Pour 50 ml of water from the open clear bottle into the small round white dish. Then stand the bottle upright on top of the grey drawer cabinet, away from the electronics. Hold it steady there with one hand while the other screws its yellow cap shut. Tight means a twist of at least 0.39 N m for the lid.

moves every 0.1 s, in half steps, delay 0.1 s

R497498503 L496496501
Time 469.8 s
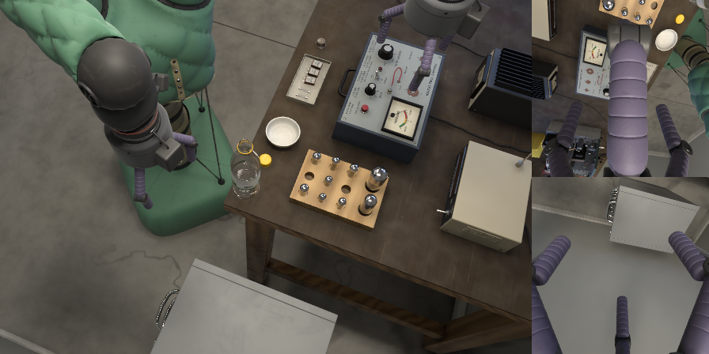C565 R462663331500600500591500541102e398588391 L562642373500600500409500459102e515590447

R497500503501502499500
R499504507504506496500
R500514511510512493500
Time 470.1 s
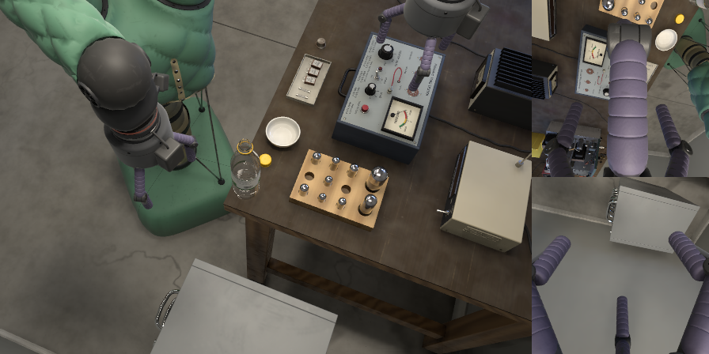C565 R462663331500600500591500541102e398588391 L562642373500600500409500459102e515590447

R501526518516518487500
R503536525523524483500
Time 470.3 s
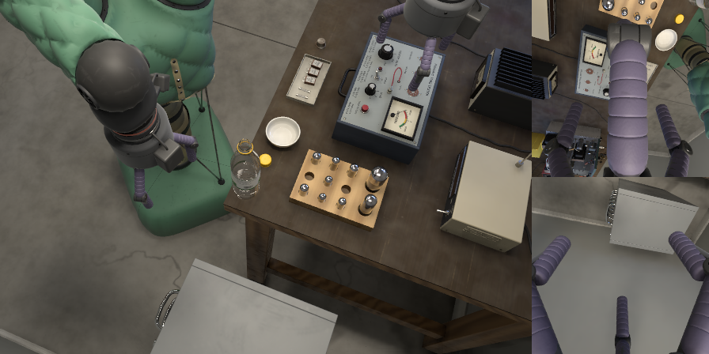C565 R462663332502600502592498538102e398588390 L562642373500600500409500459102e515590447

R504542530526530480500
R504544533528532480500
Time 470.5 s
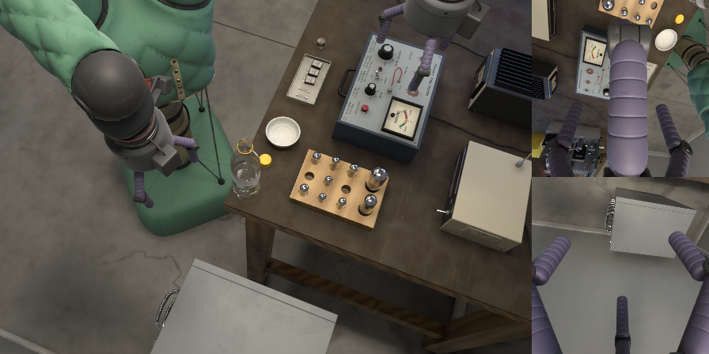C565 R463666333506600507594492533102e397589389 L562642373500600500409500459102e515590447

R507544533528534478500
R505546534530534479500
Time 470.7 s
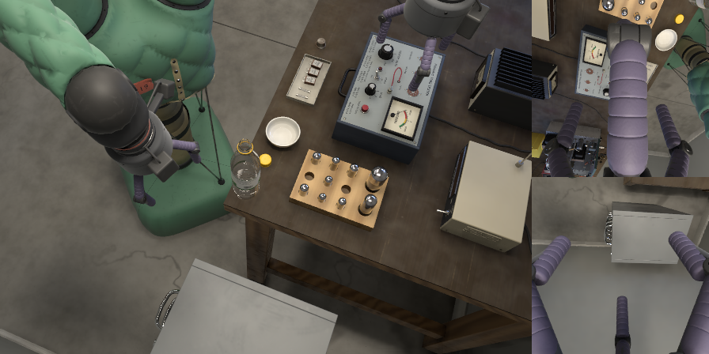C565 R463670336512598514596485523102e395590388 L562642373500600500409500459102e515590447

R507546533530534476500
R507546533528534478500
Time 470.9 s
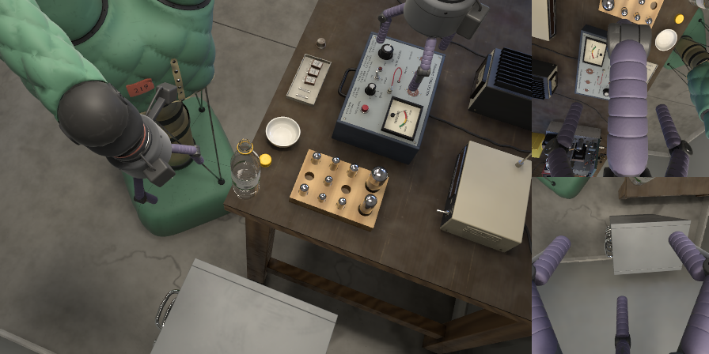C565 R464674338519596520597478513102e394590387 L562642373500600500409500459102e515590447

R507544533528534478500
R507544533530534479500
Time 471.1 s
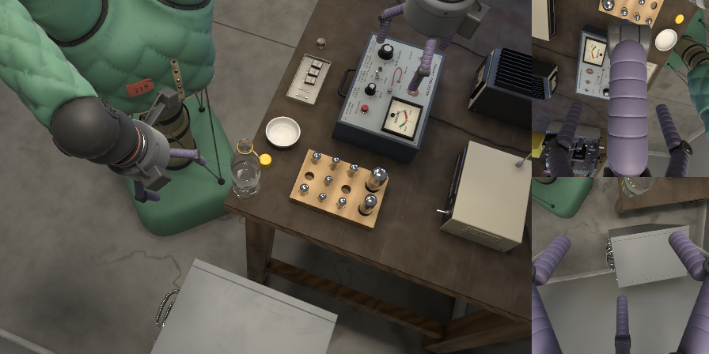C565 R465678341527593526596471501102e392591386 L562642373500600500409500459102e515590447

R505544531530534479500
R505544531528532478500
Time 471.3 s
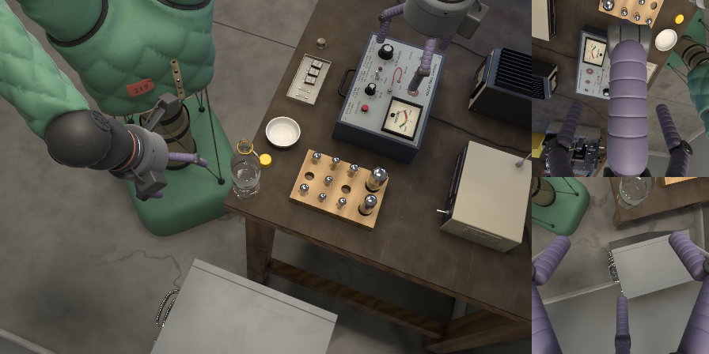C565 R465682343535588530593466490102e390592385 L562642373500600500409500459102e515590447

R505544531528532478500
R505544531530532476500
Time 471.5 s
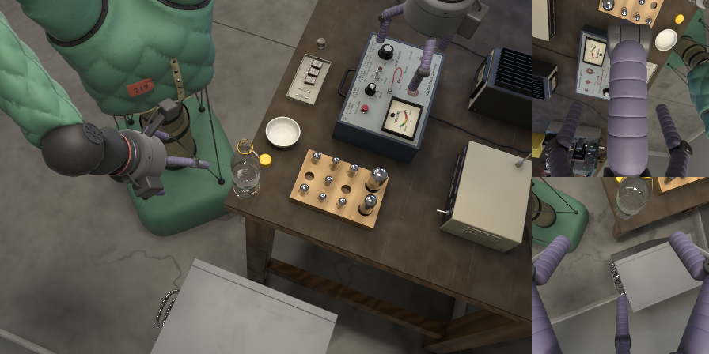C565 R466685345541585533591463481102e388594384 L562642373500600500409500459102e515590447

R505544531530534476500
R507544530528534478500
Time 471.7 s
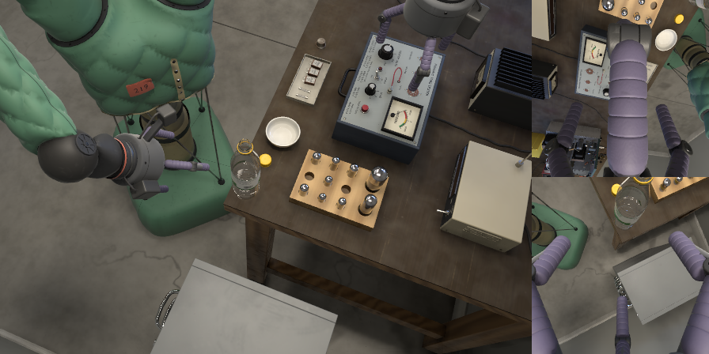C565 R467690348552578536585459467102e387595383 L562642373500600500409500459102e515590447

R507544530530534479500
R507542530530534479500
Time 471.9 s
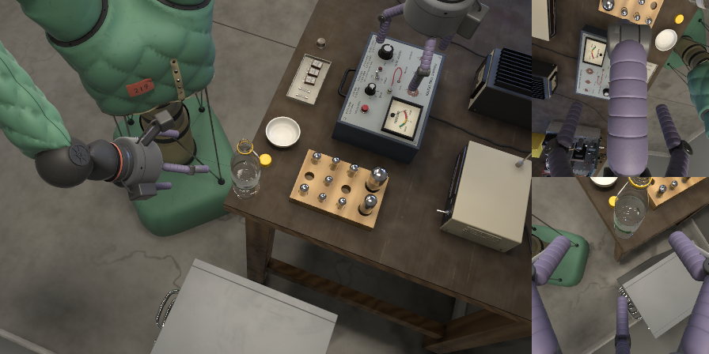C565 R467693351560571537579457456102e385597381 L562642373500600500409500459102e515590447

R505542528530534479500
R505544528528534478500
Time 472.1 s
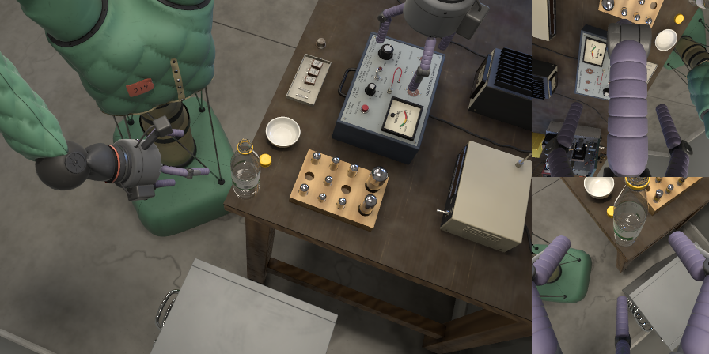C565 R468696352565566537573457448102e384599380 L562642373500600500409500459102e515590447

R505542528528534478500
R505544528528534478500
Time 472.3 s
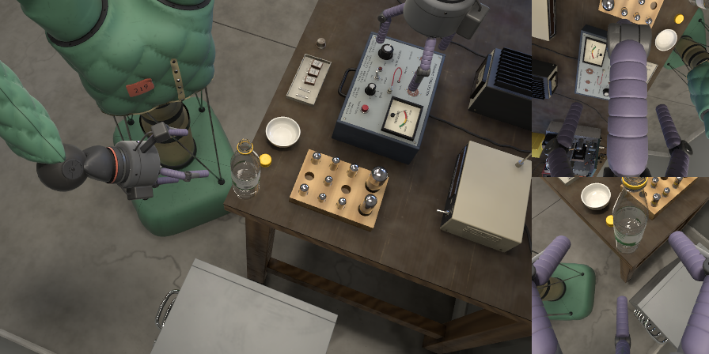C565 R469701355574557535563458435102e383602378 L562642373500600500409500459102e515590447

R504542527528534478500
R505542528530534479500
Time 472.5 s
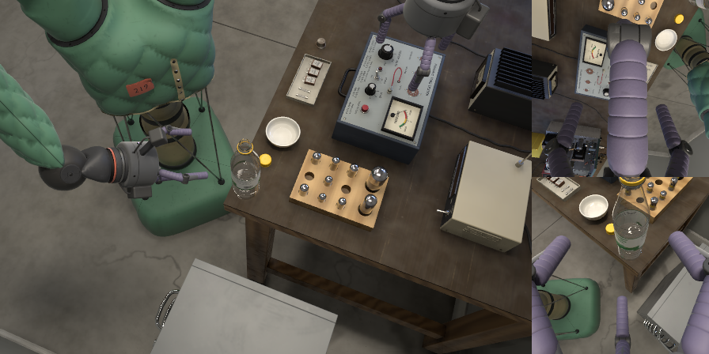C565 R470704357581549532554460426102e382605376 L562642373500600500409500459102e515590447

R504542527530534479500
R505542526530534479500
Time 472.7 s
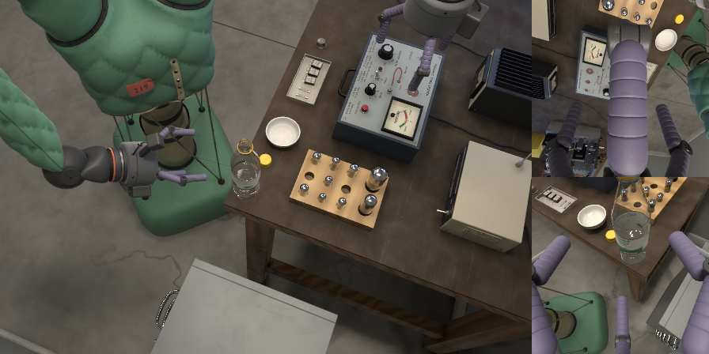C565 R470708359586542528545463418102e381609375 L562642373500600500409500459102e515590447

R505542526528534478500
R505542526528534478500
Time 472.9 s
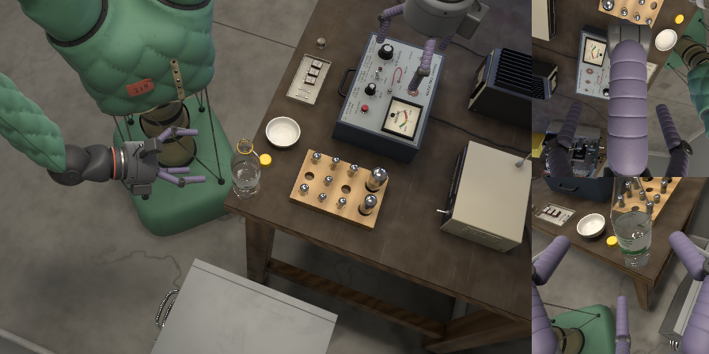C565 R471711361590536525537467413102e381614373 L562642373500600500409500459102e515590447

R504544527528534478500
R504544524530534479500
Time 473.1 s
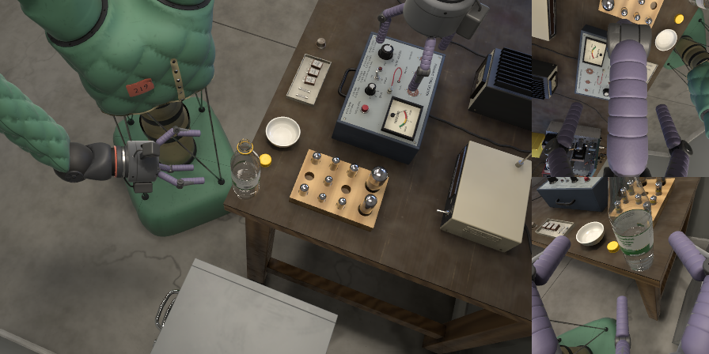C565 R471715363595527517524474407102e381619371 L562642373500600500409500459102e515590447

R507544524530534479500
R517540520528534480500
